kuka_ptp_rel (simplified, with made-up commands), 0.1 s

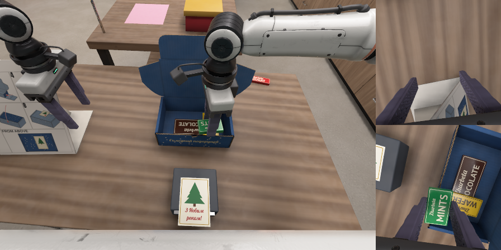R joints 94 23 -99 99 92 -82 160, 436 -63 131, 0 0 -100, 100 9 0, 44. L joints 98 58 -104 97 93 -83 126, 473 326 141, 0 0 -100, -100 4 0, 82. Torso joints 370. Base. Head 0 55. Camera 142 0 549, 57 0 -82, 0 -100 0

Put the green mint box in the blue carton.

R: PTP_REL {A1 -0.37, A2 -3.96, A3 0.60, A4 -5.75, A5 0.60, A6 -0.84, A7 -0.50}
R: GRIP(40.1)
L: PTP_REL {A1 -0.02, A2 0.03, A3 0.00, A4 -0.03, A5 0.01, A6 0.03, A7 -0.06}
